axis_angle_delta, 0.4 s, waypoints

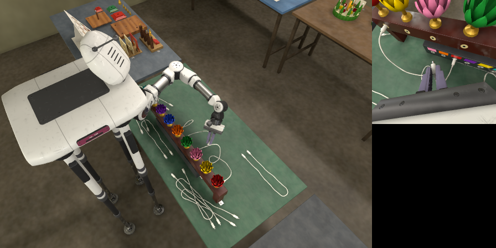R 519 -297 949, -54 -29 -79, -50 87 2, 10. Base. Camera -20 -858 2248, 32 47 -82, 81 -58 -2

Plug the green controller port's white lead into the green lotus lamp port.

position: -2.6 4.3 -0.7; rotation: -0.11 0.20 -0.97 26.8; gripper: 0.0
base: 0.0 0.0 0.0
